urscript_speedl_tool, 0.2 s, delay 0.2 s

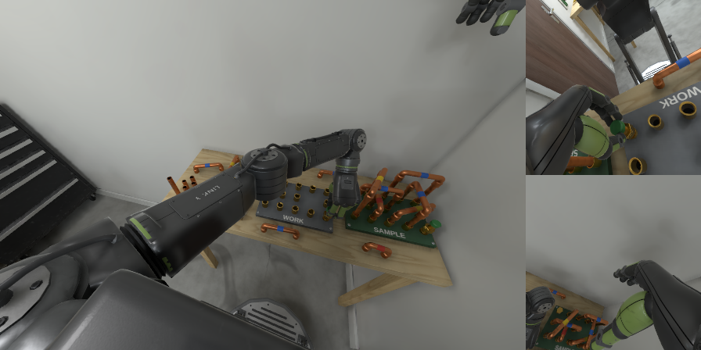R 340 37 361, 0 100 0, 36 0 93, 96, tips 15 -12 123, 21 106 124, 4 106 125, -13 107 122, -28 104 102. L 221 495 304, -1 100 0, 9 0 100, 18, tips 16 -29 124, 25 -63 125, 5 -62 125, -10 -43 55, -22 -42 51. Base. Camera 559, 0 74 68, 100 0 0

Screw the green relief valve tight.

speedl(in_tool([0.006, 0.002, 0.000, 0.00, 0.00, 0.00]), a=5) # right
rq_move(0) # right
set_thumb([0.000, 0.000, 0.000]) # right
set_index([0.000, 0.000, 0.000]) # right
set_middle([0.000, 0.000, 0.000]) # right
set_ring([0.000, 0.000, 0.000]) # right
set_little([0.000, 0.000, 0.000]) # right
speedl(in_tool([0.006, 0.003, -0.001, 0.00, 0.03, -1.38]), a=5) # left
rq_move(166) # left
set_thumb([-0.005, 0.014, 0.000]) # left
set_index([-0.005, -0.016, 0.000]) # left
set_middle([0.000, -0.025, 0.001]) # left
set_ring([0.001, 0.011, 0.031]) # left
set_little([0.001, 0.006, 0.022]) # left
set_base([0.000, 0.000, 0.00])
